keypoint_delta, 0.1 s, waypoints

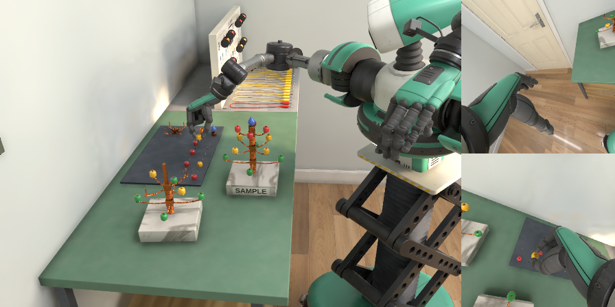R -131 560 1183, -9 97 -24, -95 -1 32, 5, tips 15 32 124, 16 59 125, 6 45 63, -10 43 56, -22 41 51. L 291 350 673, 0 100 0, 86 0 51, 96, tips 15 12 123, 21 -106 124, 4 -106 125, -13 -107 122, -28 -104 102. Base. Camera 1537, -3 47 88, 100 6 0

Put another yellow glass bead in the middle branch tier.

R493487423496499501506499497t501511497i502491497m500499501r500500500l500500501 L500500500500500500499500500 B500501501
